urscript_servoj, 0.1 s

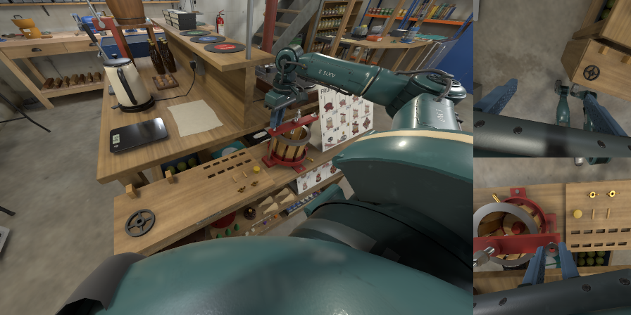R joints 88 79 -83 98 -90 95 16, 416 -451 223, 0 0 -100, -6 100 0, 22. L joints 132 49 -115 80 -65 103 -152, 482 332 408, 0 0 -100, 0 -100 0, 110. Torso joints 369. Base. Head -35 46. Camera 95 -46 557, 56 -40 -72, -58 -82 0
servoj([1.5340, 1.3824, -1.4429, 1.7169, -1.5641, 1.6639, 0.2751]) # right
rq_move(203) # right
servoj([2.3090, 0.8567, -2.0126, 1.3983, -1.1375, 1.7890, -2.6573]) # left
rq_move(0) # left
set_torso([0.369])
set_base([0.000, 0.000, 0.0000])
set_head([-0.6143, 0.8079])

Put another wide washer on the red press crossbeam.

servoj([1.5270, 1.3830, -1.4457, 1.7177, -1.5668, 1.6547, 0.2751]) # right
rq_move(255) # right
